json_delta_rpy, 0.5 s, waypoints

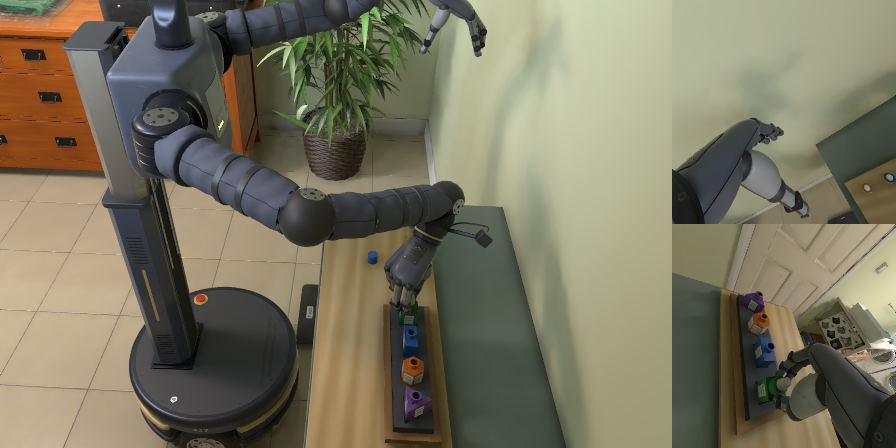R 542 -340 102, 0 0 -100, -63 -77 0, 18, tips 11 30 124, 24 64 125, 7 62 125, -10 43 56, -22 42 51. L 625 76 450, 0 0 -100, -100 0 0, 96, tips 15 12 123, 21 -106 124, 4 -106 125, -13 -107 122, -28 -104 102. Base. Camera 399 -1105 985, -1 75 -66, 100 3 2

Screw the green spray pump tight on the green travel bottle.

{"right": {"position": {"x": 0.8, "y": -0.9, "z": 0.1}, "rotation": {"roll": 0.0, "pitch": 0.0, "yaw": -2.4}, "grip": 0.27, "thumb": {"thumb_x": -1.7, "thumb_y": -4.5, "thumb_z": -0.3}, "index": {"index_x": 0.8, "index_y": 3.8, "index_z": -0.5}, "middle": {"middle_x": 0.1, "middle_y": 6.2, "middle_z": 0.3}, "ring": {"ring_x": -0.1, "ring_y": 0.2, "ring_z": -0.2}, "little": {"little_x": 0.4, "little_y": -0.7, "little_z": 0.7}}, "left": {"position": {"x": -0.1, "y": -0.3, "z": 0.2}}, "base": {"forward": 0.1, "left": 0.0, "turn_left": 0.0}}
